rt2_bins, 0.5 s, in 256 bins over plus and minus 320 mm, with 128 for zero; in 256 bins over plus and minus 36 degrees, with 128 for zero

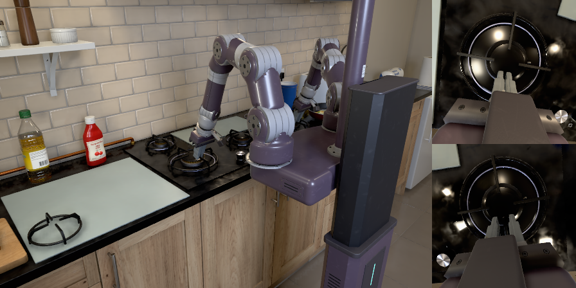R 507 -533 964, 37 1 -93, 2 -100 0, 24. L 501 111 962, 38 0 -92, 1 -100 0, 6. Base. Camera -511 862 1523, 71 -59 -38, -65 -76 -2

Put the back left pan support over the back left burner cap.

0 128 128 129 128 128 128 191 128 128 129 128 128 128 191 128 128 128
